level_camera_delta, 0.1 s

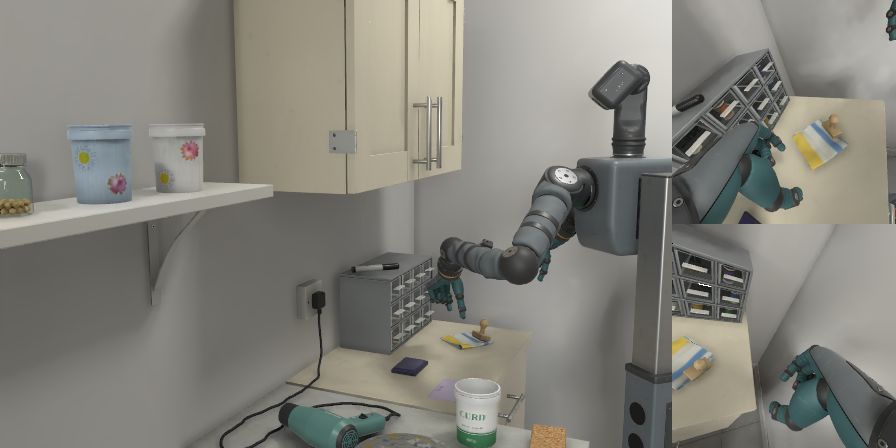R 569 448 1935, -16 98 -8, -47 0 89, 20, tips 15 23 124, 15 71 126, 6 43 75, -10 40 66, -21 39 60. L 309 497 1750, 24 97 8, 31 0 -95, 38, tips 15 -10 125, 16 -83 126, 6 -44 74, -10 -40 66, -21 -39 59. Camera 621, 0 15 99, 100 1 0

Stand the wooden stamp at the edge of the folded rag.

R500500501500500500499t500500500i500500499m500500500r500500500l500501499 L522512537500500499500t500500500i500500500m500500500r500499499l500500500
